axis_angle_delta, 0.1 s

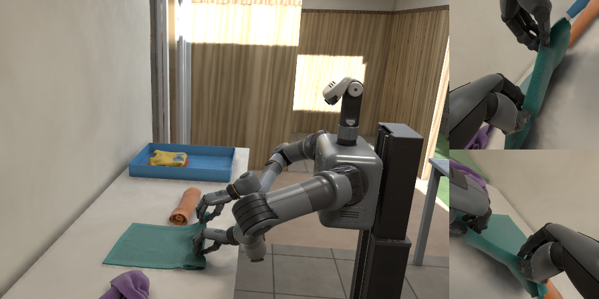R 523 -78 891, 37 1 -93, 87 35 35, 1, tips 18 45 120, 25 63 125, 6 61 126, -13 54 121. L 514 54 831, 49 2 -87, -84 29 -46, 0, tips 18 -45 120, 25 -61 125, 6 -59 124, -13 -54 121. Base. Camera 321 1264 1605, 10 -95 -30, -99 -11 3

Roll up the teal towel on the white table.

right position: -0.3 0.1 -1.0; rotation: -0.37 -0.56 0.74 2.7; gripper: 0.0; thumb: 0.3 2.3 -1.2; index: -0.2 -2.2 -0.9; middle: 0.0 -1.3 -0.6; ring: 0.0 -0.1 0.0
left position: -0.2 0.3 0.7; rotation: 0.22 0.87 -0.44 4.6; thumb: 0.3 -2.3 -1.2; index: -0.2 2.1 -0.8; middle: 0.0 0.9 -0.4; ring: 0.0 0.1 0.0
base: 0.0 0.0 0.0
